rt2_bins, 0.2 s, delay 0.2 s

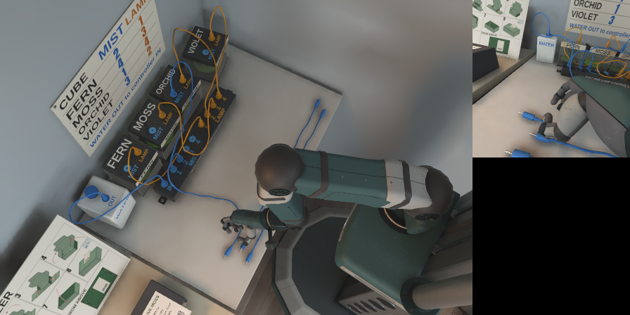R 391 245 37, 4 53 -85, 100 -5 2, 12, tips 17 28 106, 18 66 107, 6 44 74. Base. Camera 253 469 1361, 19 -31 -93, -83 -56 2

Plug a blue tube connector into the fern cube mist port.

0 127 133 125 127 130 131 223 128 128 128 128 128 128 128 128 128 128 128 128
